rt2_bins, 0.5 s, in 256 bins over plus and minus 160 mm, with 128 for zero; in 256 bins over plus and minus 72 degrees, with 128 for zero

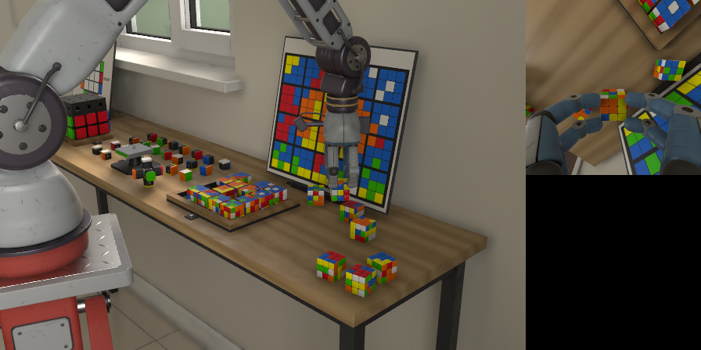R 419 -566 864, 0 0 -100, 93 -36 0, 29, tips 18 -23 130, 18 22 130, -18 22 130, -18 -22 131. Base. Camera -568 -62 1286, 89 -31 -34, -34 -94 -2

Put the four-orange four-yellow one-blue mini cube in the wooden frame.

0 185 183 130 128 128 45 227 128 128 128 128 128 128 128 128 128 128 128 128 128 128 128
